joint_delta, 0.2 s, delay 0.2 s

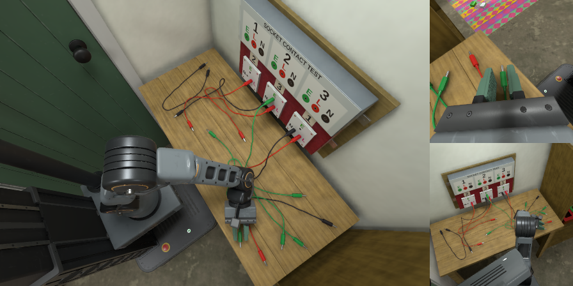R joints 28 23 122 -67 69 -38, 303 -312 803, -48 -72 -50, -83 56 1, 23. Torso joints 315. Base. Camera 294 -270 1541, 15 33 -93, 82 -56 -7

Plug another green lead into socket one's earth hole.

R503535498486486533500
